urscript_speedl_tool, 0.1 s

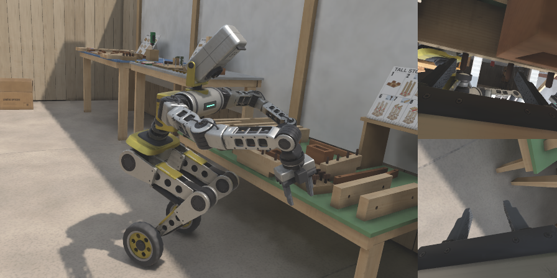R 313 433 1015, 35 91 21, 88 -40 27, 59. L 294 478 1714, -76 46 -47, 53 0 -85, 110. Base. Camera 595, 2 26 97, 100 -8 0

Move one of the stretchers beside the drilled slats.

speedl(in_tool([0.000, 0.000, 0.000, 0.00, 0.00, 0.00]), a=5) # right
rq_move(118) # right
speedl(in_tool([-0.001, 0.001, -0.017, 0.00, 0.00, 0.00]), a=5) # left
rq_move(0) # left
set_base([0.000, 0.000, 0.00])
